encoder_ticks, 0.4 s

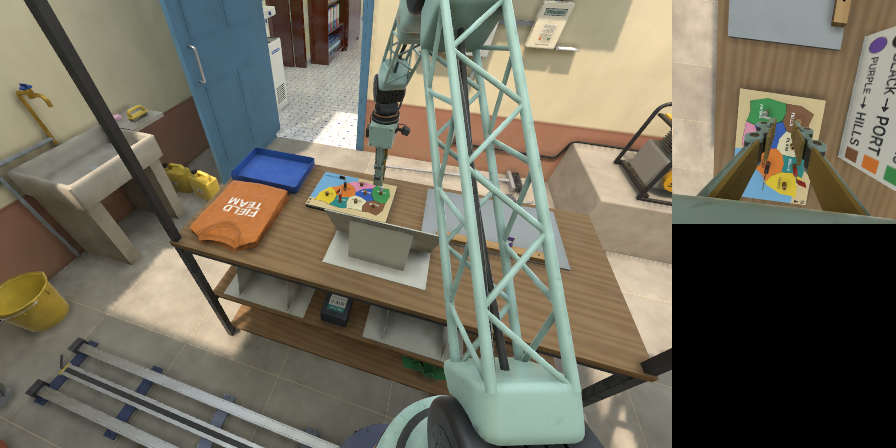R joints 16 52 84 -2 44 -68, 893 -253 148, 0 -2 -100, -80 59 -1, 32. Torso joints 224. Base. Camera 57 186 826, 67 -21 -71, -30 -95 0
2228,2634,3005,2025,2549,1275,32,224,0,0,2048

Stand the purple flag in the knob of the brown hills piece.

2296,2597,3094,2024,2502,1209,32,224,0,0,2048
